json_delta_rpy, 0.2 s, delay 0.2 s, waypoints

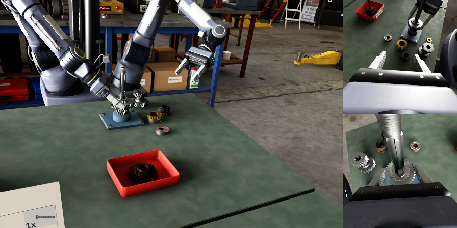R 451 3 884, 27 71 -64, 93 -35 0, 83. L 444 266 966, 26 -72 -64, -94 -33 0, 78. Base. Camera 1486 -346 1362, -79 43 -43, 43 90 10

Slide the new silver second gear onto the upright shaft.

{"right": {"position": {"x": 0.0, "y": 0.1, "z": -7.5}, "rotation": {"roll": 0.1, "pitch": 0.2, "yaw": 0.1}, "grip": 0.66}, "left": {"position": {"x": -0.3, "y": -0.4, "z": 0.2}, "rotation": {"roll": 0.6, "pitch": 0.1, "yaw": 0.0}}, "base": {"forward": 0.0, "left": 0.3, "turn_left": 0.0}}
